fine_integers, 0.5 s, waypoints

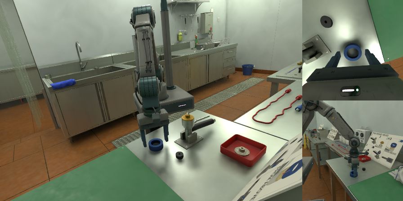R 532 -144 811, 0 0 -100, 0 -100 0, 78. Base. Camera 1093 -266 1205, -91 20 -36, 26 96 -11
53237,-14436,81068,31409,-3,10,7819,0,0,0

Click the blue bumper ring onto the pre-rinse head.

53193,-14424,79482,31403,-21,13,7819,17,-1,-1
